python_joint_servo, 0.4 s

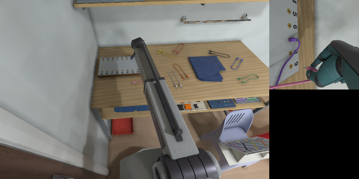R joints -7 89 243 -17 -42 -32, 914 46 944, 29 -55 -78, 84 53 -6, 0, tips 18 39 122, 16 61 122, 7 33 70, -8 29 64, -18 31 57. Torso joints 635. Base. Head -5 53. Camera 28 165 1606, 60 -5 -80, -8 -100 0
arm.servo_j([-0.118, 1.546, 0.243, -0.304, -0.739, -0.553])
arm.gripper.move(0.000)
arm.move_thumb(0.018, 0.039, 0.122)
arm.move_index(0.016, 0.061, 0.122)
arm.move_middle(0.007, 0.033, 0.070)
arm.move_ring(-0.008, 0.029, 0.064)
arm.move_little(-0.018, 0.031, 0.057)
torso.move(0.635)
base.move(0.000, 0.000, 0.000)
head.move(-0.081, 0.929)

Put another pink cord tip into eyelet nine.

arm.servo_j([-0.118, 1.478, 0.247, -0.374, -0.625, -0.586])
arm.move_thumb(0.016, 0.047, 0.120)
arm.move_index(0.017, 0.056, 0.121)
arm.move_middle(0.007, 0.033, 0.072)
arm.move_ring(-0.009, 0.029, 0.064)
arm.move_little(-0.017, 0.031, 0.059)
